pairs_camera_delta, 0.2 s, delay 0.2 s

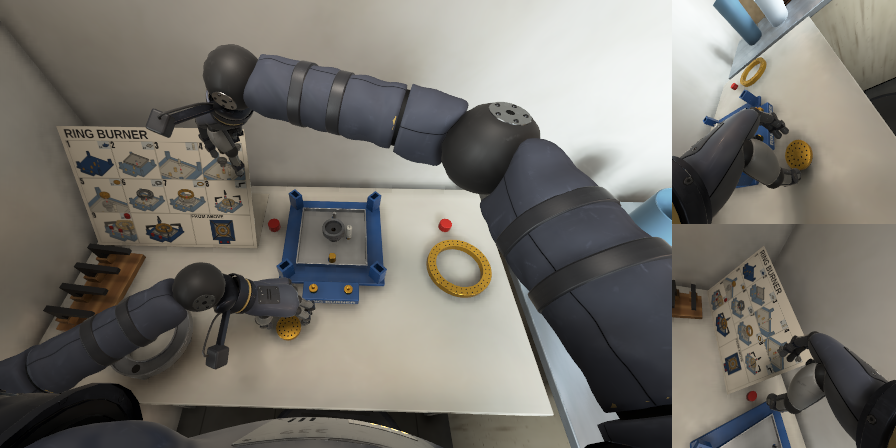R -207 -123 564, 0 58 82, -68 -60 42, 62, tips 15 8 124, 24 85 125, 6 85 125, -10 40 66, -22 39 60. L -103 202 612, -1 58 82, -98 17 -13, 58, tips 15 -10 125, 23 -83 126, 6 -83 126, -10 -40 66, -21 -39 59. Base. Head 6 54. Camera 671, 0 -58 -81

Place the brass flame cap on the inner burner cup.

R: position x=+0 y=+0 z=+0 grip=+1 thumb thumb_x=+0 thumb_y=+0 thumb_z=+0 index index_x=+0 index_y=+0 index_z=+0 middle middle_x=+0 middle_y=+0 middle_z=+0 ring ring_x=+0 ring_y=+0 ring_z=+0 little little_x=+0 little_y=+0 little_z=+0 | L: position x=+1 y=+18 z=+26 rotation rx=-0.6 ry=-0.3 rz=-0.4 grip=-1 thumb thumb_x=+0 thumb_y=+0 thumb_z=+0 index index_x=+0 index_y=+0 index_z=+0 middle middle_x=+0 middle_y=+0 middle_z=+0 ring ring_x=+0 ring_y=+0 ring_z=+0 little little_x=+0 little_y=+0 little_z=+0 | base forward=+0 left=+0 turn_left=+0.0 | head pan=-0.1 tilt=+0.0
